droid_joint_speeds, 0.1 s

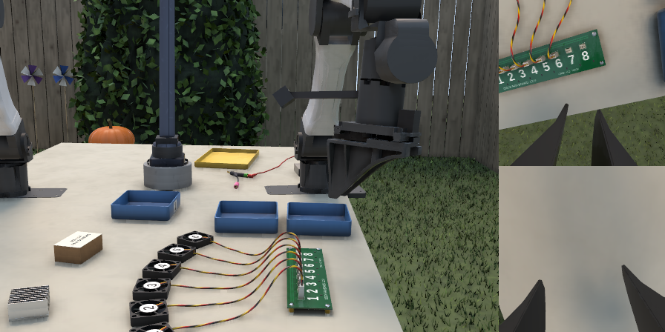R joints 1 26 73 82 90 1, 398 -294 121, -2 -1 -100, 0 100 -1, 75. L joints 0 29 72 75 85 53, 451 254 104, 7 -8 -99, -80 59 -11, 27. Camera 1178 77 294, -97 8 -21, 8 100 1

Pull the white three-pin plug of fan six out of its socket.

[0.00, 0.00, 0.00, 0.00, 0.00, 0.00, 0.00, 0.04, 0.03, 0.01, -0.07, 0.00, 0.60, 0.69]
